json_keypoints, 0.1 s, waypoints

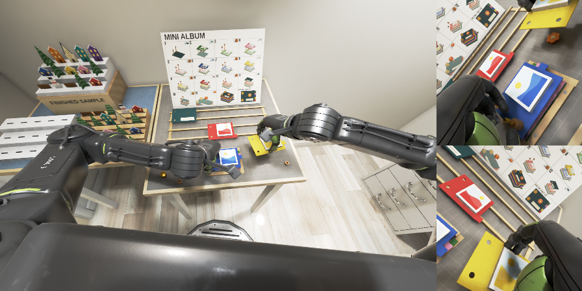R 425 -133 92, -1 0 -100, 94 35 -1, 62, tips 15 9 124, 24 85 126, 7 85 125, -10 43 56, -22 41 51. L 345 46 45, -1 0 -100, -97 23 0, 13, tips 17 -27 106, 18 -67 108, 7 -43 74, -10 -40 66, -21 -39 60. Base. Head 5 57. Camera 92 5 547, 55 5 -84, 9 -100 0
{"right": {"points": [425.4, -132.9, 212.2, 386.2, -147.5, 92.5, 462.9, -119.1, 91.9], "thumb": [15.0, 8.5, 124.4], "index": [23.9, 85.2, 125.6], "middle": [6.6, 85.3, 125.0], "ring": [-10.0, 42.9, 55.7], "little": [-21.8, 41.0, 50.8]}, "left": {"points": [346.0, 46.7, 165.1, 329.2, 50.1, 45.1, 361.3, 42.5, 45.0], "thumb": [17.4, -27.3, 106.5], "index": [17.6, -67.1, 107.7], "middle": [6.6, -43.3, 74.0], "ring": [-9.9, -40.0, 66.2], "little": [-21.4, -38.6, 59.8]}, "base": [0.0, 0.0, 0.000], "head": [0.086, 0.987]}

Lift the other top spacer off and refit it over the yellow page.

{"right": {"points": [425.4, -133.0, 212.2, 392.8, -145.3, 92.5, 456.5, -121.7, 92.0], "thumb": [15.9, 20.7, 123.5], "index": [22.9, 80.5, 125.5], "middle": [6.4, 80.1, 124.7], "ring": [-10.3, 42.3, 55.8], "little": [-21.8, 42.0, 50.8]}, "left": {"points": [345.6, 47.4, 152.2, 329.1, 50.6, 32.2, 361.0, 43.1, 32.1], "index": [17.0, -67.0, 107.0], "middle": [6.6, -43.3, 74.1], "ring": [-9.9, -40.1, 66.2], "little": [-21.1, -38.6, 59.9]}, "base": [0.0, -0.1, 0.000], "head": [0.090, 0.985]}
